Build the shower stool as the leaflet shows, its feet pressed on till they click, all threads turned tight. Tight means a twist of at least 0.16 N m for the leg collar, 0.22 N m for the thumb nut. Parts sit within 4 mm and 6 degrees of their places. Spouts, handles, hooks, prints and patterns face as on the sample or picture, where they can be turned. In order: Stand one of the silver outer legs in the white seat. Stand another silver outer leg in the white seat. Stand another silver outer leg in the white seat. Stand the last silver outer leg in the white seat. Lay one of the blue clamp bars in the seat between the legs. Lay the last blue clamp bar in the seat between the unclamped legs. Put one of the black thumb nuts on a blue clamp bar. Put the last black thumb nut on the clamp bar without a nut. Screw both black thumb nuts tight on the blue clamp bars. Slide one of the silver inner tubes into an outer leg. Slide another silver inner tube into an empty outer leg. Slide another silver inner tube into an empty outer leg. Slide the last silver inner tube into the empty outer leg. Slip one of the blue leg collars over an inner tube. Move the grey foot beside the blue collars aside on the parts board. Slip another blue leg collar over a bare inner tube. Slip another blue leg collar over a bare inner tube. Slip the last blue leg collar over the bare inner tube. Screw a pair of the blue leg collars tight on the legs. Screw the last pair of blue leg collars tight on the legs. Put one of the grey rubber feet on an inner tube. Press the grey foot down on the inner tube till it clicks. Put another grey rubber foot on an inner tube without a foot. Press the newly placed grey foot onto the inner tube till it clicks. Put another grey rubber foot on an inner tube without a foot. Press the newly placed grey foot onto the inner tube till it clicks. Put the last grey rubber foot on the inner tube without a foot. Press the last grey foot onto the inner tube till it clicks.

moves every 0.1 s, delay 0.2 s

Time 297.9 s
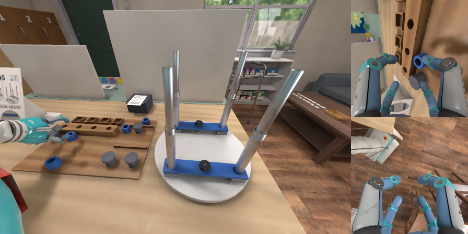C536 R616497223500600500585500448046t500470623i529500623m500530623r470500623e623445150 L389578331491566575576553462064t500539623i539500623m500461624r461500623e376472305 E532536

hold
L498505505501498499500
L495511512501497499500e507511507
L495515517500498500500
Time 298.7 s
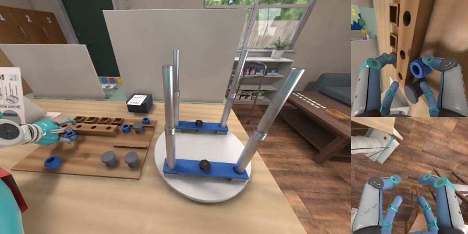C536 R616497223500600500585500448046t500470623i529500623m500530623r470500623e623445150 L387586338488565575577553466065t500539623i539500623m500461624r461500623e379479308 E532536

hold
L500499500
hold
Lt500496500i495500499m500505499r504500500
Lt500488500i489500499m500512499r511500500
Lt500496500i494500499m500506499r506500499
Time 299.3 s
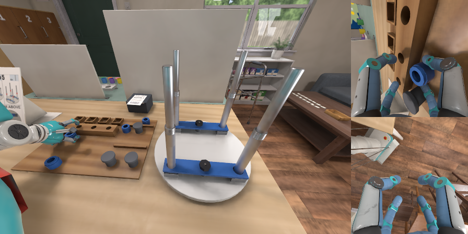C536 R616497223500600500585500448046t500470623i529500623m500530623r470500623e623445150 L386588341488565575577553466065t500539623i539500623m500461624r461500623e381482309 E532536

Li498500500m500502500r501500500
Li496500501m500504501r499500500
hold
Li498500500m500502500r501500500
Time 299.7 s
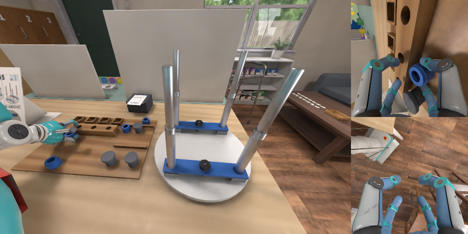C536 R616497223500600500585500448046t500470623i529500623m500530623r470500623e623445150 L386588341488565575577553466053t500535623i532500623m500468623r465500623e381482309 E532536

Lt500495499i496500498m500505498r508500498
Lt500491498i491500496m500510496r514500496
Lt500489497i488500495m500513495r517500495
L500498500r515500496
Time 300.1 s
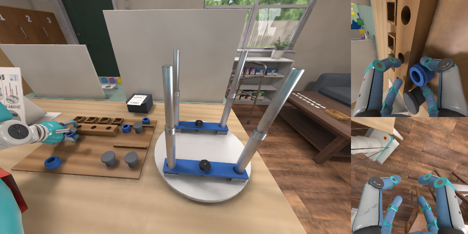C536 R616497223500600500585500448046t500470623i529500623m500530623r470500623e623445150 L386588341488565575577553466049t500535623i529500623m500472623r465500623e381482309 E532536

L500493499t500488497i493500498m500507498r516500496
L500486497m500503499
L500479496t500489497
L499476495
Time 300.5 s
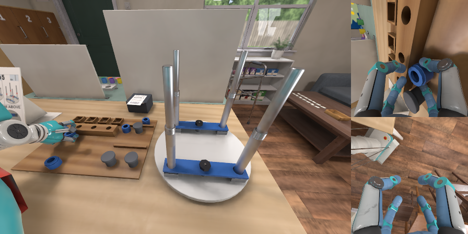C536 R616497223500600500585500448046t500470623i529500623m500530623r470500623e623445150 L386587341488565575577553466035t500533623i517500618m500484619r468500622e381481309 E532536

L499478497
L500484498
L500491499
L500496500
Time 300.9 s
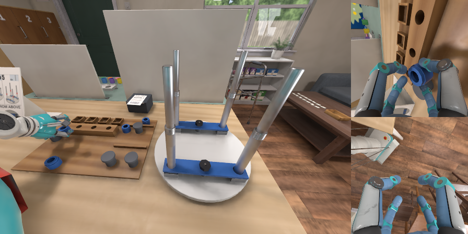C536 R616497223500600500585500448046t500470623i529500623m500530623r470500623e623445150 L386579339488565575577553466033t500532623i515500618m500485618r467500623e377473307 E532536

hold
hold
hold
hold
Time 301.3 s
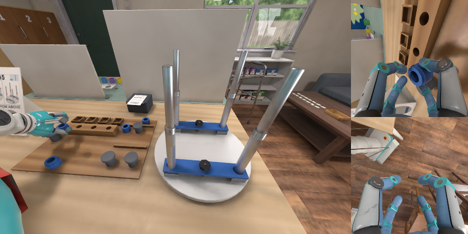C536 R616497223500600500585500448046t500470623i529500623m500530623r470500623e623445150 L386576339488565575577553466033t500532623i515500618m500485618r467500623e377471306 E532536

hold
L499500499
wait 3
R500496500e500497500 L500496500e498497498
R500490500e501493500 L499489500e493492491
R500482499e502488500 L499481500e489484486
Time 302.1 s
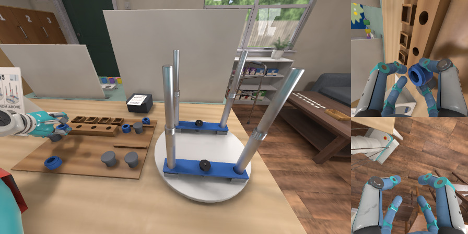C536 R616497223500600500585500448046t500470623i529500623m500530623r470500623e623445150 L386577339488565575577553466033t500532623i515500618m500485618r467500623e377471306 E532536

R499477499e502484500 L499477499e489480486
R499476499e502483501 L499476499e491479488
R500479500e502483501 L500479500e493482490
R500486500e502488501 L500486500e493489491
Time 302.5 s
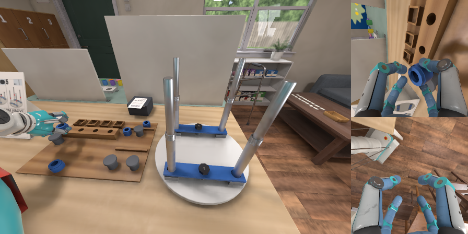C536 R616496223500600500585500447046t500470623i529500623m500530623r470500623e624447151 L386576339488565575578553466033t500532623i515500618m500485618r467500623e373471301 E532536

Re501496501 Le495497493
hold
L500498500
L500497501500500501500
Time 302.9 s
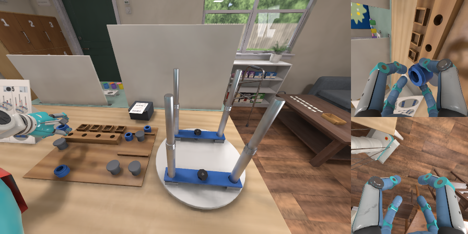C536 R616497223500600500585500447046t500470623i529500623m500530623r470500623e625449151 L386578339489565575578553466033t500532623i515500618m500485618r467500623e370473297 E532536

hold
L503498499500502500500
L510495499500505500500
L518491499500508500500
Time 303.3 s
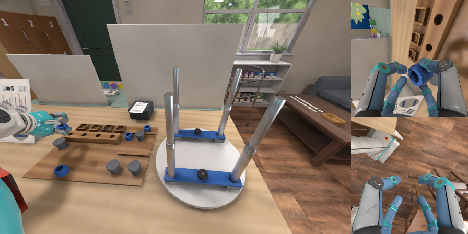C536 R616497223500600500585500447046t500470623i529500623m500530623r470500623e625449151 L386577339488565575577554466033t500532623i515500618m500485618r467500623e370473297 E532536

L528487498500513500500
L535485497500516500500
L539484497500518500500
L541483497500518500500
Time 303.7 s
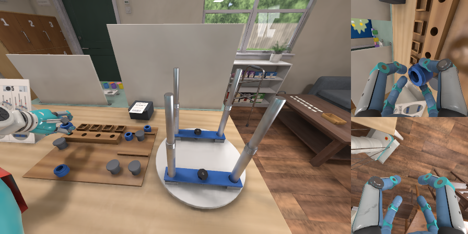C536 R616497223500600500585500447046t500470623i529500623m500530623r470500623e625449151 L394574339498565576572553456033t500532623i515500618m500485618r467500623e370471297 E532536

L541483497500519500500
L540483496500519500500
L540483495500519500500
L541483495500518500500
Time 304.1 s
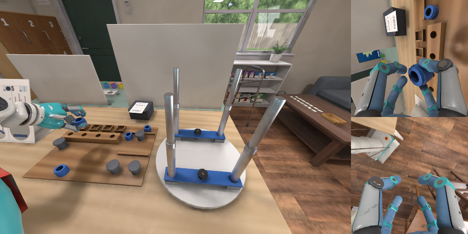C536 R616497223500600500585500447046t500470623i529500623m500530623r470500623e625449151 L412567338518565573558553438033t500532623i515500618m500485618r467500623e371467298 E532536

L541483495500518501500r516499495
L540483495500519501500
L540483495500519500500r516499495
L540483494500518500500r516499495
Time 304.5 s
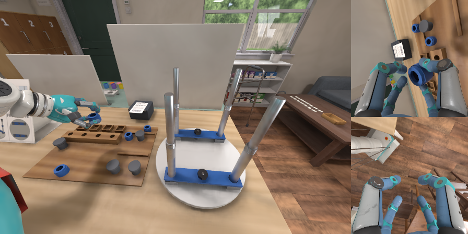C536 R616497223500600500585500447046t500470623i529500623m500530623r470500623e625449151 L430560336537566566539553425033t500532623i515500618m500485618r467500623e372464299 E532536

L539483493500518500500r516499495
L540483493500519500500r516499495
L540483493500519500500r516499495
L537485494500517500500r516499495
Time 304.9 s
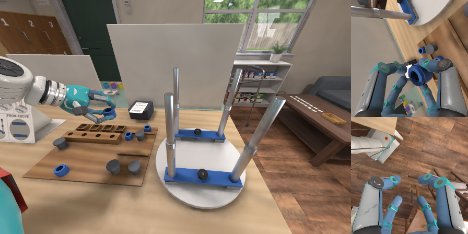C536 R616497223500600500585500447046t500470623i529500623m500530623r470500623e625449151 L447554333554566553517553417033t500532623i515500618m500485618r467500623e373462300 E532536

L530488495500514500500r516499495
L523490495500511500500r516498495
L521490495500510500500r516498495
L522490495500510500500r516498495
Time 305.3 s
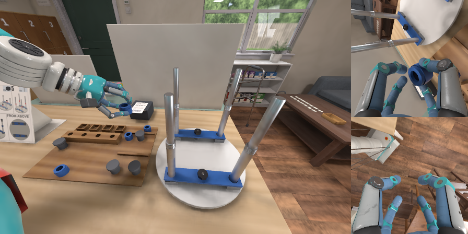C536 R616497223500600500585500447046t500470623i529500623m500530623r470500623e624449151 L463548330566565538496553416033t500532623i515500618m500485618r467500623e376463304 E532536

L523490495500510500500r516498495
L524490496500511500500r516498495
L526488495500512500500r516498495
L531485493500514501500r516498495
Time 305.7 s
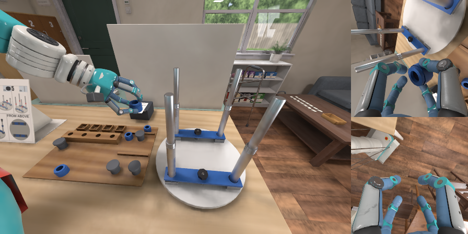C536 R616497223500600500585500447046t500470623i529500623m500530623r470500623e625448151 L473544328571565528483553417033t500532623i515500618m500485618r467500623e381461309 E532536

L537483491500517501500r516498495
L541482490500519500500r516498495
L542482490500519500500r516498495e542482521
L541482489500519500500r516498495e542483518
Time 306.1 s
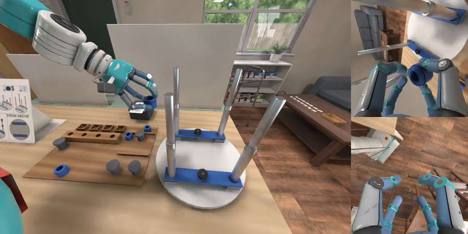C536 R616497223500600500585500447046t500470623i529500623m500530623r470500623e625449151 L486538325574566512466553423033t500532623i515500618m500485618r467500623e393454319 E532536

L540482488500519500500r516498495
L540483487500518500500r516498495
L541482487500518499500r516498495e529504511
L540482487500518499500r516498495e525513510
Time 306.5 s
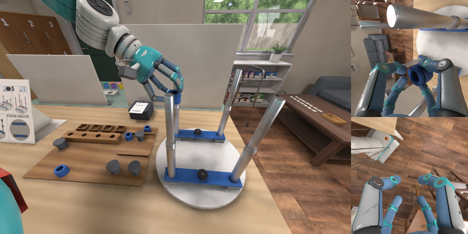C536 R616497223500600500585500447046t500470623i529500623m500530623r470500623e624449151 L504532320575566490445553435033t500532623i515500618m500485618r467500623e410448326 E532536

L539483488500518500500r516498495e526516510
L539482487500519500500r516498495e529518510
L540482486500519500500r516498495
L540483485500518500500r516498495
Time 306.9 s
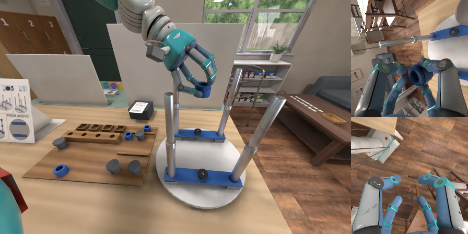C536 R616497223500600500585500447046t500470623i529500623m500530623r470500623e625448151 L521525315569566471430553452033t500532623i515500618m500485618r467500623e423451331 E532536

L539483485500518500500r516498495
L537484485500517500500r516498495e542515501
L534485486500515500500r516498495e539515499
Re501502501 L526488489500512500500r516498495e532510497
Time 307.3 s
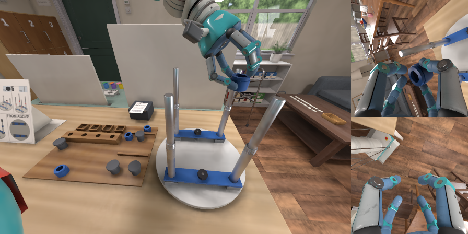C536 R616497223500600500585500447046t500470623i529500623m500530623r470500623e624448151 L538518309558566452419553474033t500532623i515500618m500485618r467500623e439457334 E532536

L517491493500508499500r516498495e522507497
L508496496500504499500r516498495e511505498
Re500499500 Lr516498495e503502499
Lr516498495
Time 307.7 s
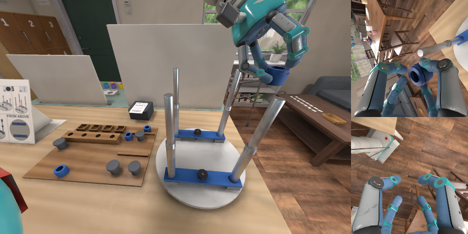C536 R616497223500600500585500447046t500470623i529500623m500530623r470500623e625449151 L549513304549565442416553489033t500532623i515500618m500485618r467500623e453462333 E532536

Lr516498495
L499500497r516498495
L498500491r516498495
L496501486499500500500r516498495
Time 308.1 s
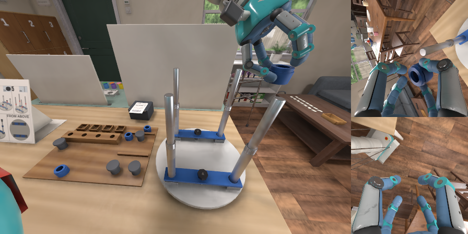C536 R616497223500600500585500447046t500470623i529500623m500530623r470500623e625449151 L550513304548565441416553490033t500532623i515500618m500485618r467500623e453462333 E532536

L496502482r516498495
L496504481498500500500r516497495
L497506486r516497495
L498508494r516497495
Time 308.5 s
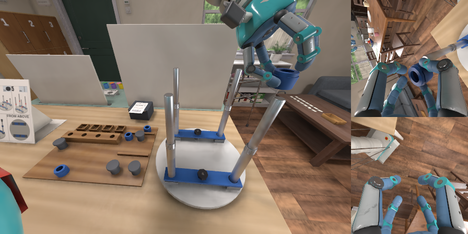C536 R616497223500600500585500447046t500470623i529500623m500530623r470500623e625449151 L549514298548564441416553489033t500532623i515500618m500485618r467500623e453463333 E532536

L499505498r516497495
Lr516497495
Lr516497495
Lr516497495
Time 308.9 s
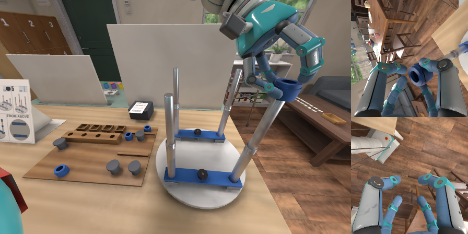C536 R616497223500600500585500447046t500470623i529500623m500530623r470500623e625449151 L548517295548564440416553489033t500532623i515500618m500485618r467500623e453464333 E532536

Lr516497495
Lr516497495
L500500499r516497495
L500502499r516497495
L499504499r516497495
L499505500r516497495
L500505499r516497495
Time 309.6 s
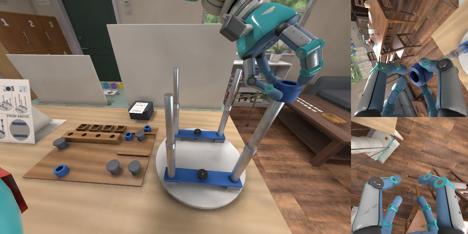C536 R616497223500600500585500447046t500470623i529500623m500530623r470500623e625449151 L548518295548564440416553489033t500532623i515500618m500485618r467500623e453465333 E532536

L500504499r516497495
L499503499r516497495
Lr516497495
Lr516497495
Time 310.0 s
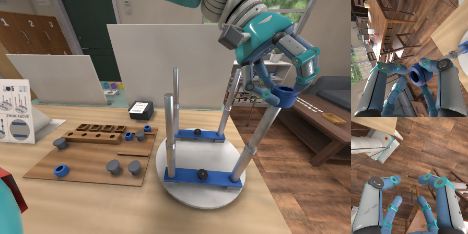C536 R616497223500600500585500447046t500470623i529500623m500530623r470500623e625449151 L548520295548564440416553489033t500532623i515500618m500485618r467500623e453466333 E532536

L500498500r516497495
Lr516497495
L500504500r516497495
L499515499r516497495
L499529500r516497495e504516499
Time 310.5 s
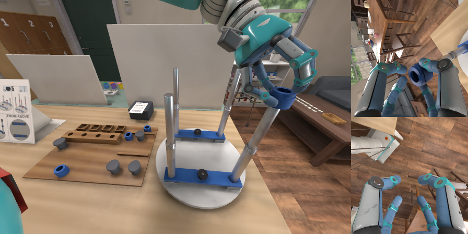C536 R616497223500600500585500447046t500470623i529500623m500530623r470500623e625449151 L548522295548564440416553489033t500532623i515500618m500485618r467500623e453467333 E532536

L500540500r516497495
L500544499r516497495
L499541500r516497495
L499533500r516497495
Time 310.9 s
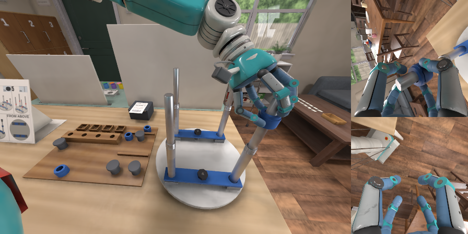C536 R616497223500600500585500447046t500470623i529500623m500530623r470500623e625449151 L548535295548564440416553489033t500532623i515500618m500485618r467500623e454474333 E532536

L500526499501500500500r516497495e504516496
L500515499r516497495e502507498
L500505500r516497495e501503499
L499500500r516497495
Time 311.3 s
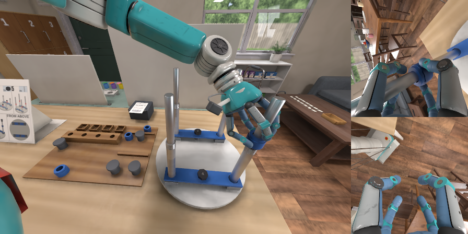C536 R616497223500600500585500447046t500470623i529500623m500530623r470500623e625449151 L548549295548564440416553489033t500532623i515500618m500485618r467500623e456485331 E532536

Lr516497495
Lr516497495
Lr516497495
L500501500r516497495
L500504500r516496495
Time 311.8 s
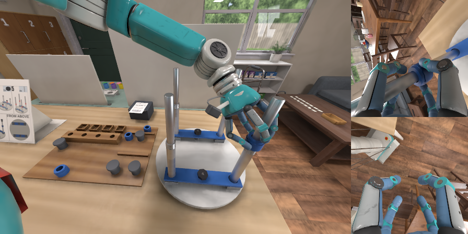C536 R616497223500600500585500447046t500470623i529500623m500530623r470500623e625449151 L548549295548564440416553489033t500532623i515500618m500485618r467500623e456485331 E532536

L499505499r516496495
L499505499r516496495
L500505499r516496495
L500504499r516496495
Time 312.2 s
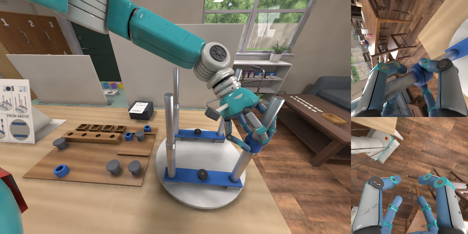C536 R616497223500600500585500447046t500470623i529500623m500530623r470500623e625449151 L548552295548564440416553489033t500532623i515500618m500485618r467500623e456487330 E532536

L500504500r516496495
L500504500r516496495
L500498500r515497495
Lr515497495
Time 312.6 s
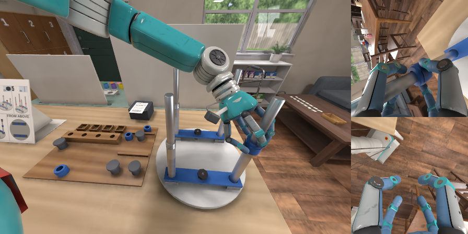C536 R616497223500600500585500447046t500470623i529500623m500530623r470500623e625449151 L548553295548564440416553489033t500532623i515500618m500485618r468500622e457488330 E532536

Lr515496495
Lr515497495
Lr515497495
Lr515497495
Lt500493498r510498497
L500499500501500499500t500498500r502499500
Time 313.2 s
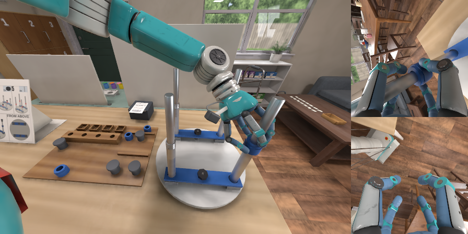C536 R616497223500600500585500447046t500470623i529500623m500530623r470500623e625449151 L548553295548564440416553489033t500532623i515500618m500485618r468500623e457488330 E532536

Lt500501500i501500500m500499500r499500500
L500499500501501498500t500502500i503500500m500497500r498500500
L498498502t500503500i504500501m500496501r497500500
L494492507500500500500t500505500i508500502m500491502r495500500
L489484512499499502500t500508500i517500504m500482504r493500500
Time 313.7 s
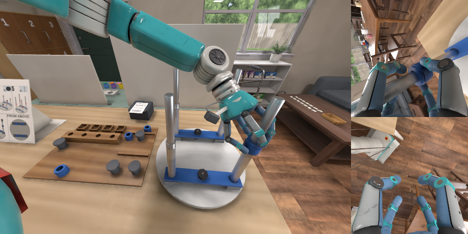C536 R616497223500600500585500447046t500470623i529500623m500530623r470500623e625449151 L548553295549564440417555491037t500535623i517500618m500484618r466500623e456488330 E532536

L482475519t500505500i518500504m500482504r496500500
L478468524t500501500i515500503m500486503
L475462522503502501500m500492501e476469508
L472462518506505502500m500495500
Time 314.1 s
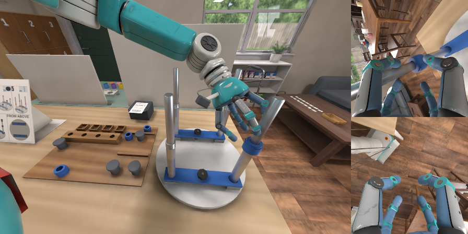C536 R616497223500600500585500447046t500470623i529500623m500530623r470500623e625449151 L541543304548564440416553489062t500541623i535500623m500465623r460500623e448482333 E532536

L467470516509508503500i502500500m500497500
L462481515512510504500i502500500
L456487516513511504500e475474500
Re500500500 L453491517513511504500e471475498
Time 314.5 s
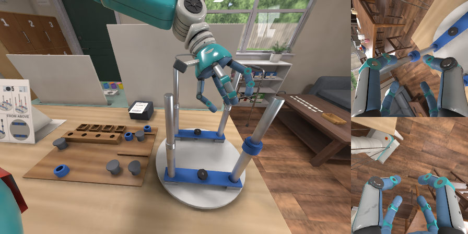C536 R616497223500600500585500447046t500470623i529500623m500530623r470500623e625449151 L529532310541571444414551501065t500540623i538500623m500461623r460500623e440472335 E532536

L452498517513511504500e470481496
L452506516513511504500e472488495
L455512516513510504500
L459522514512510505500
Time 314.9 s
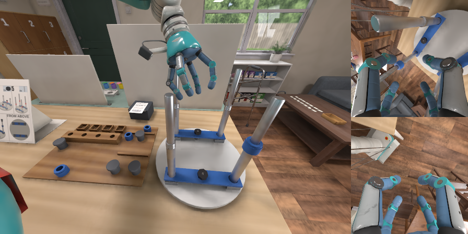C536 R616497223499600500585500447046t500470623i529500623m500530623r470500623e625449151 L509530318529584453413544525066t500540623i539500623m500461623r460500623e428462334 E532536

L463531513511509504500
L466535514510508503500
L468537515510508503500
L469538515510508504500e494508499
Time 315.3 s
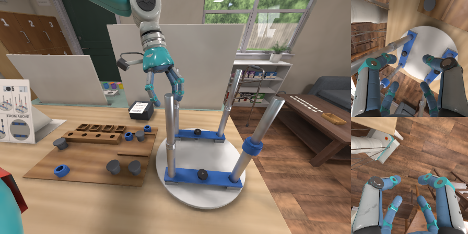C536 R616497223500600500585500447046t500470623i529500623m500530623r470500623e625449151 L490543325517592466417532545066t500540623i539500623m500461623r460500623e417462331 E532536

L470538516510507503500e495509499
L471538517510507503500e495511499
L471538519510508503500
L472537521510508503500
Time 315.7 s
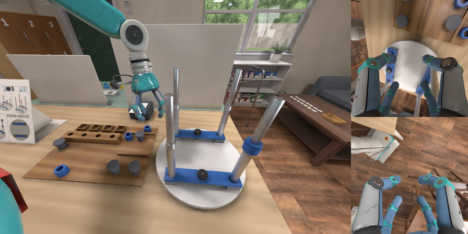C536 R616497223500600500585500447046t500470623i529500623m500530623r470500623e625449151 L478558331510597476421522557066t500540623i539500623m500461623r460500623e414465331 E532536

L474537523509507503500
L475537523509507503500
L477535524509507503500
L481530522508506503500
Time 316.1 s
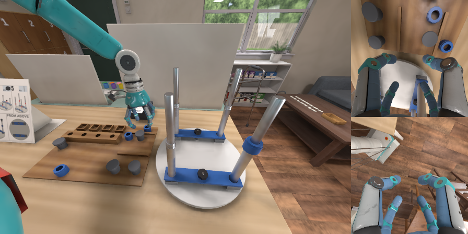C536 R616497223500600500585500447046t500470623i529500623m500530623r470500623e625449151 L466575341504599489427511568066t500540623i539500623m500461623r460500623e413471331 E532536

L486522518506504502500
L491514512504503501500
Le504502501
L499500501501500500500
